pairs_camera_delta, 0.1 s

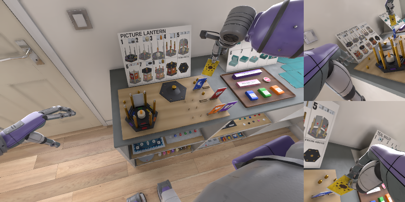R 285 -191 553, 10 54 83, 41 -79 47, 0, tips 15 38 124, 24 52 126, 6 54 125, -10 42 56. L -311 97 429, 38 29 88, -34 93 -16, 96, tips 15 12 123, 21 -106 124, 4 -106 125, -13 -107 122. Base. Head -21 55. Camera 1400, 0 -58 -82

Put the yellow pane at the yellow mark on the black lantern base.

R: position x=-30 y=+14 z=-1 rotation rx=+0.0 ry=+12.8 rz=+17.2 grip=+1 thumb thumb_x=+2 thumb_y=+14 thumb_z=-5 index index_x=-2 index_y=-8 index_z=-3 middle middle_x=+0 middle_y=-6 middle_z=-3 ring ring_x=+0 ring_y=+0 ring_z=+0 | L: position x=+0 y=+0 z=+0 | base forward=+0 left=+0 turn_left=+0.0
